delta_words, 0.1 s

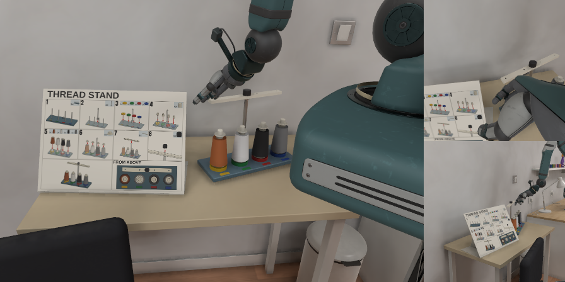R -20 251 761, -73 69 2, 27 25 93, 31, tips 15 16 124, 15 79 125, 7 44 74. Base. Camera 1309, 1 44 90, 100 -3 0

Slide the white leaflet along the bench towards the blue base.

R right 12 up 12 near 11 ccw 8 tipright 9 open 9t500494500i500506500m499500500 B500500500
